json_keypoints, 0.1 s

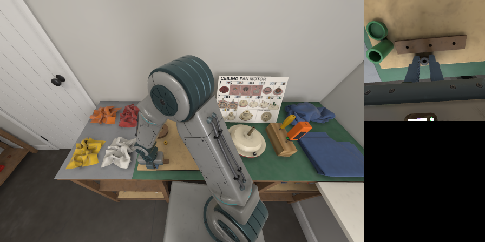R 251 329 27, 0 0 -100, 10 -100 0, 17. Base. Camera 0 158 716, 64 7 -77, 10 -99 0
{"arm": {"points": [251.3, 329.1, 146.9, 249.5, 347.3, 26.9, 253.1, 310.7, 26.9]}, "base": [0.0, 0.0, 0.000]}

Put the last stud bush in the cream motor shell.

{"arm": {"points": [251.3, 329.0, 146.8, 249.7, 345.4, 26.8, 252.8, 312.7, 26.8]}}
